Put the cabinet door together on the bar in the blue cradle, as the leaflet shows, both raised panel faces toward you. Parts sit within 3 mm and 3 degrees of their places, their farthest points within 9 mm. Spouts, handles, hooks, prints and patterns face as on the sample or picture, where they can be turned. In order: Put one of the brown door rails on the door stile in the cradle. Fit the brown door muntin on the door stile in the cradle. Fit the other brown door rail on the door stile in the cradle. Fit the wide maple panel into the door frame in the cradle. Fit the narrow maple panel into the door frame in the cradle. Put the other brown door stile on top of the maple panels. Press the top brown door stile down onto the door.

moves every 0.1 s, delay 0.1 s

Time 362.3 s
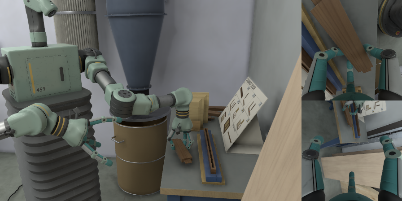C518 R463599440578551535560455434142t500418647i571541647m429541647e350582404 L535642514500600500402500482044t500539647i518482644m482482644e472577482

L499491501t500478493i493513495m507513495
Lt500480494i495511496m504511496
Lt500481495i497510497m502511497
Lt500482495m501510498
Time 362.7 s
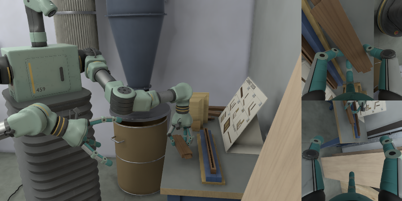C518 R463599440578551535560455434142t500418647i571541647m429541647e350582404 L534639514500600500402500482043t500539647i517481644m484481643e473575481

Li498510497
Li498510498
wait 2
L501496503501501499500
L504492507502502498500
